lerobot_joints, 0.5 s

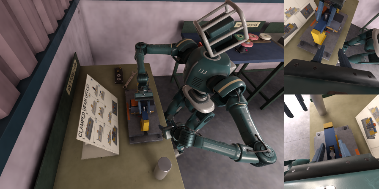R joints 85 31 -93 105 -93 40 -3, 464 53 143, 18 70 -70, 97 -25 0, 44. L joints 75 73 -74 110 -55 67 -61, 408 206 185, -1 -72 -69, -100 1 0, 44. Torso joints 467. Base. Camera 712 516 896, -29 -60 -75, -92 38 5
{"right_j1.pos": 85.1, "right_j2.pos": 31.3, "right_j3.pos": -93.1, "right_j4.pos": 104.5, "right_j5.pos": -92.9, "right_j6.pos": 39.7, "right_j7.pos": -3.4, "right_grip.pos": 40, "left_j1.pos": 75.2, "left_j2.pos": 72.7, "left_j3.pos": -74.1, "left_j4.pos": 110.3, "left_j5.pos": -54.5, "left_j6.pos": 67.2, "left_j7.pos": -60.6, "left_grip.pos": 40, "t1.pos": 467.4, "forward.pos": 0.0, "left.pos": 0.0, "turn_left.pos": 0.0}

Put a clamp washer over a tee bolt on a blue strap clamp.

{"right_j1.pos": 89.7, "right_j2.pos": 42.2, "right_j3.pos": -88.2, "right_j4.pos": 111.4, "right_j5.pos": -85.5, "right_j6.pos": 45.6, "right_j7.pos": -5.8, "right_grip.pos": 40, "left_j1.pos": 75.2, "left_j2.pos": 72.7, "left_j3.pos": -74.1, "left_j4.pos": 110.3, "left_j5.pos": -54.5, "left_j6.pos": 67.2, "left_j7.pos": -60.5, "left_grip.pos": 40, "t1.pos": 467.3, "forward.pos": 0.1, "left.pos": 0.2, "turn_left.pos": 0.0}
